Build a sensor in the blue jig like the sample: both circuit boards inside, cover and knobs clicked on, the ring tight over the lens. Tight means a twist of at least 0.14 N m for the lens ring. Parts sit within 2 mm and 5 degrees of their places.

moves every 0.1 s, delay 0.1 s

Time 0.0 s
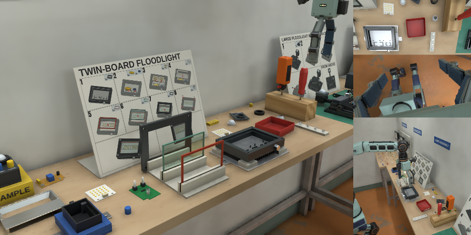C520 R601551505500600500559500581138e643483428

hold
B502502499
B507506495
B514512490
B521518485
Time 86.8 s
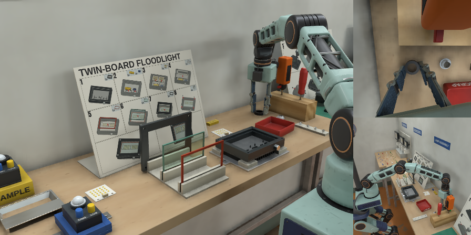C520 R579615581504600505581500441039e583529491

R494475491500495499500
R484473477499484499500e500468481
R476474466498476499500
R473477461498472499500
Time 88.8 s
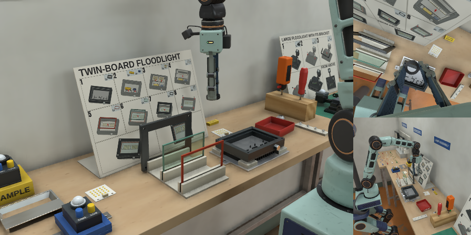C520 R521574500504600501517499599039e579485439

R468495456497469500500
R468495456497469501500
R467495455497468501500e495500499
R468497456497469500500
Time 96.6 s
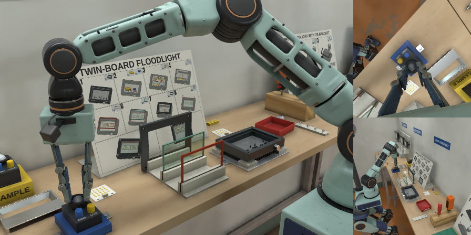C520 R443601407500600500400500504025e525513433

R500509501500556500500
R500509501500555500500
R500509501500556499500
R500509501500557499500
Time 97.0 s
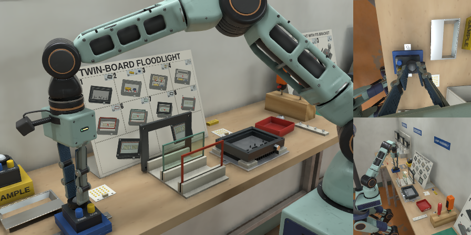C520 R443601407499600500428500569025e526511429

R500509501500556500500
R500508501500556500500
R500508501500555499500
R500508501500555499500e499499490
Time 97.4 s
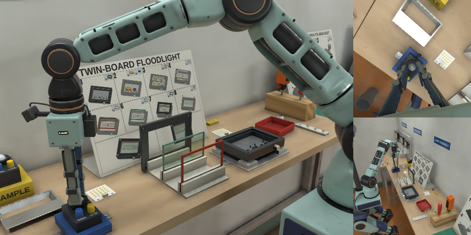C520 R443601407499600500504500600025e526509423

R500508501500556500500e499498490
R500508501500557500500e500498488
R500508500500555499500e499499488
R500508500500555499500e499500488
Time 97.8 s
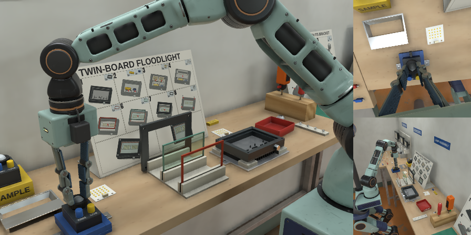C520 R443601407499600500577501564025e527507418

R500508500500555500500
R500508500500556500500
R500508500500556500500
R500508500500556500500
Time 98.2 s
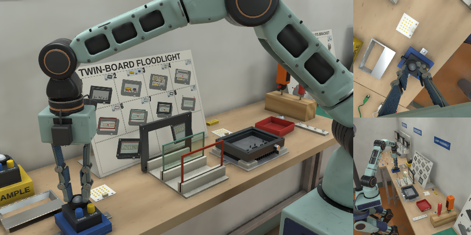C520 R443601407500600500599500487025e527507413

R500508500500557500500
R500507500500556500500
R500507500500553500500
R500507500500540500500
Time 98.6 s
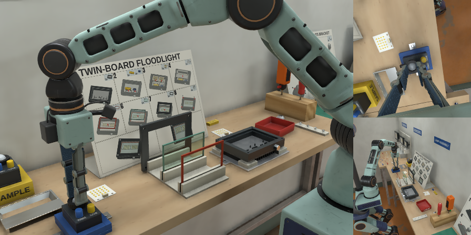C520 R443601407500600500548500412025e527507406

R500507500500529500500
R500508500500522499500e498504488
R500508500500521499500e497507474
R500508500501521499500e497512459
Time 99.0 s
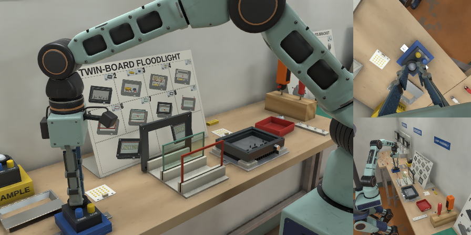C520 R443601408500600500511500401025e527507403

R500507500501516500500e498512463
Re499507481
hold
hold
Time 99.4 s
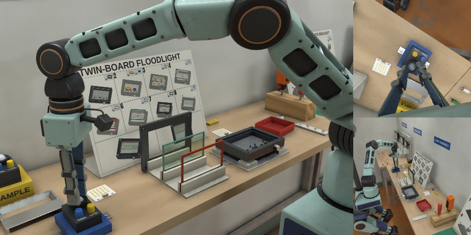C520 R443601408500600500490500401025e527510391

R499506500
R499500500
R500495500500497500500
R500494500500478500500
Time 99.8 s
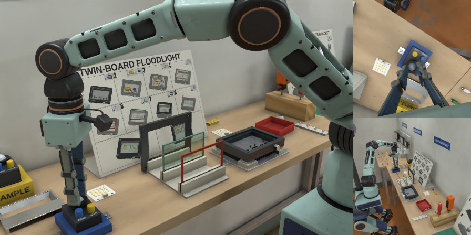C520 R443601408500600500491500400025e527510391

R500496500500457500500
R499499500500448500500
R500500500500445500500
R500500500500445500500
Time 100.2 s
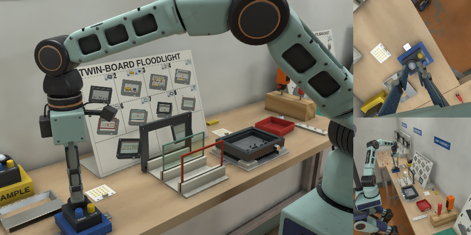C520 R443600408500600500542500409025e527509394

R500500500500446500500
R500500500500446500500
R500500500500446500500
R500500500500445500500e501498509
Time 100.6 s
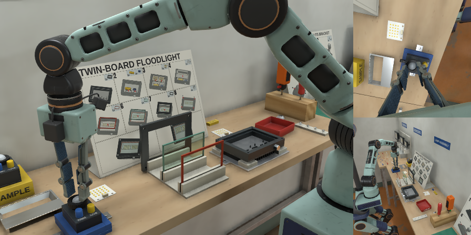C520 R443600408500600500596500471025e527507400

R500500500500446500500
R500500500500446500500
R500500501500446500500
R500500500500445500500
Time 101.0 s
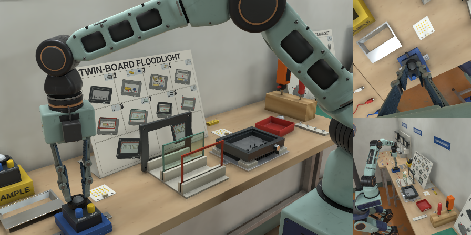C520 R443600408500600500580500560025e528506406

R500501500500445500500
R500501500500445500500
R500500500500446500500
R500500500501446499500
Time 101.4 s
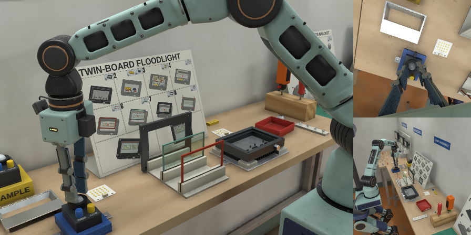C520 R443600408500600500519500598025e528506410

R500501500501445499500
R500501500500445500500
R500500500500445500500
R500499500500446500500
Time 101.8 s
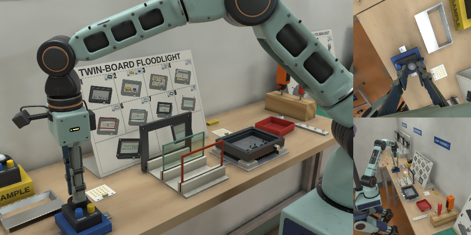C520 R443600408500600500439500579025e527507415

R500500500500446500500
R500500501500445500500
R500501500500446500500
R500501500500446500500
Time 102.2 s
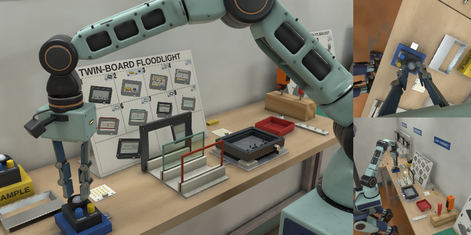C520 R443600408500600500400500509025e527507421

R500500500500446500500e499503508
R500500500501445500500
R500500499501445500500
R500501500500446499500
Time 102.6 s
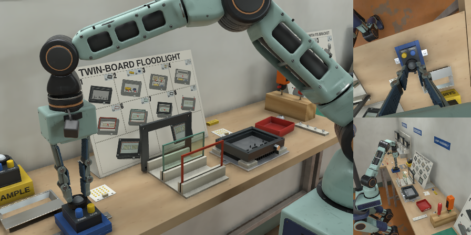C520 R443600408500600500427500432025e526509425

R500501500500447499500
R500500500500460500500
R500499500500474500500
R500500500500479500500
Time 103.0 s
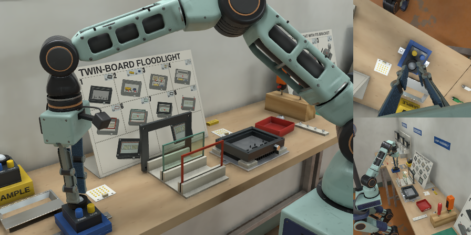C520 R443600407500600500496500400025e525511430

R500500500500480500500
R501501500500480500500e497510517
R500503500500485500500e495516525
R499506501
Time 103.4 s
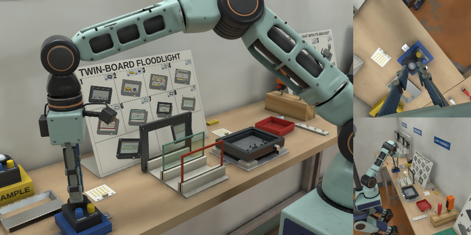C520 R443600407500600501524501403025e525513434

R500507500
R501509499
R500510500500512500500
R500510500500535499500
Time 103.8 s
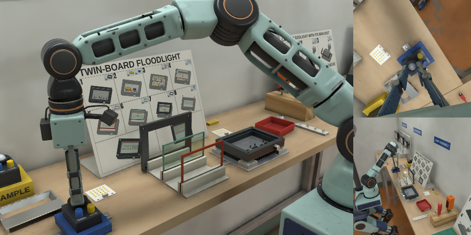C520 R443601408499600500529501404025e524516438

R500510500499550499500
R500510500500555500500
R500510500500556500500
R500510500500557499500
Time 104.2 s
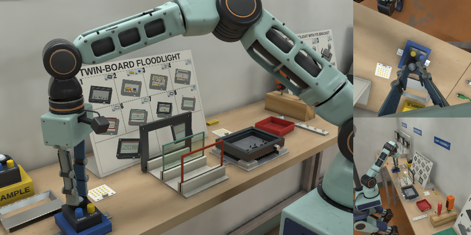C520 R443601408499600500466500406025e525514434

R500510500500556499500
R499510500500556500500
R499509500500556500500
R499509501500555500500
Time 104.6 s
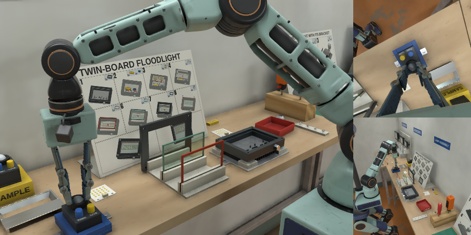C520 R443601407500600500407500464025e525511428

R499509501500556500500
R499509501500555500500
R499509501500556500500
R500509501500556500500
